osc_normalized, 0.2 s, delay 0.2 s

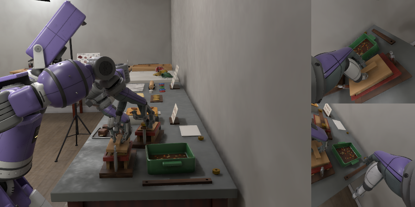R 470 -286 218, 0 0 -100, 85 52 0, 96, tips 15 -11 123, 23 105 124, 6 105 125, -10 40 66. L 395 -74 108, -6 3 -100, -100 1 6, 14, tips 15 -32 124, 24 -60 125, 6 -60 125, -10 -43 55. Base. Camera 550 -1249 490, -1 98 -20, 100 0 -3

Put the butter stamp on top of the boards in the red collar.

[0.000, 0.000, 0.000, 0.000, 0.000, 0.000, -1.00, 0.000, 0.000, 0.000, 0.000, 0.000, 0.000, 0.000, 0.000, 0.000, 0.000, 0.000, 0.000, 0.010, -0.009, -0.016, -0.013, 0.003, 0.001, 1.00, 0.000, 0.000, 0.000, 0.000, 0.000, 0.000, 0.000, 0.000, 0.000, 0.000, 0.000, 0.000, 0.000, 0.000, 0.000]
